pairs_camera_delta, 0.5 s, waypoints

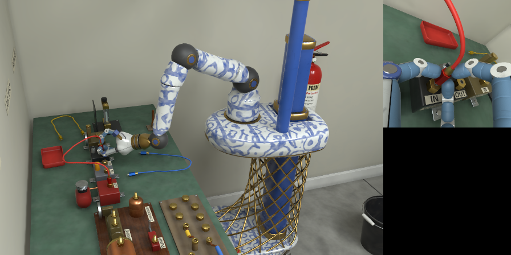R -364 74 1601, -95 11 29, 18 -55 82, 15, tips 0 -18 132, 13 7 131, -12 8 131. Base. Camera 1750, 2 -88 -48

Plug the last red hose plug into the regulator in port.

position x=+2 y=+6 z=+4 rotation rx=+0.0 ry=+0.1 rz=-0.2 grip=-10 thumb thumb_x=+0 thumb_y=+24 thumb_z=-19 index index_x=-24 index_y=-16 index_z=-24 middle middle_x=+21 middle_y=-18 middle_z=-22 | base forward=+0 left=+0 turn_left=+0.0
